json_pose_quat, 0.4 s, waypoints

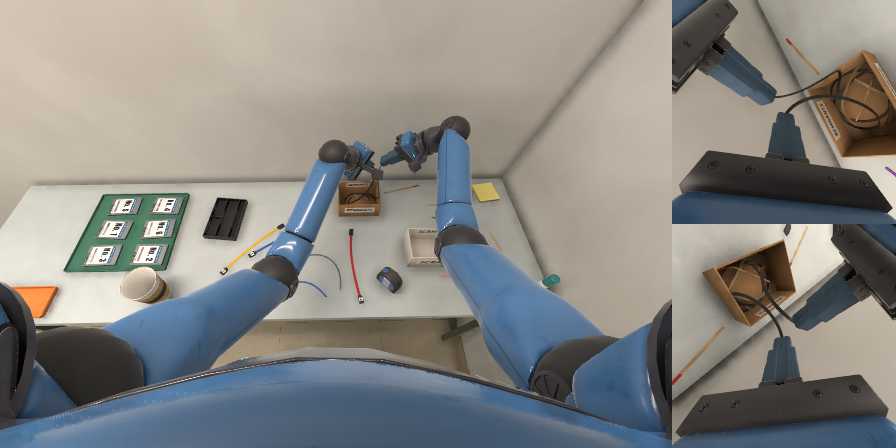R 709 -144 965, 23 66 -72, 9 72 69, 0. L 696 -92 964, 55 -46 -70, -45 54 -71, 0. Base. Camera 99 1 1596, 51 1 -86, 2 -100 0
{"right": {"position": [0.709, -0.144, 0.965], "rotation": [0.093, 0.087, 0.923, 0.364], "gripper": 0.000}, "left": {"position": [0.696, -0.092, 0.964], "rotation": [0.186, -0.335, 0.858, -0.342], "gripper": 0.000}, "base": [0.000, 0.000, 0.000]}

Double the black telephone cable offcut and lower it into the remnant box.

{"right": {"position": [0.657, -0.081, 0.899], "rotation": [0.206, 0.088, 0.905, 0.361]}, "left": {"position": [0.653, -0.027, 0.899], "rotation": [0.248, -0.186, 0.890, -0.335]}}
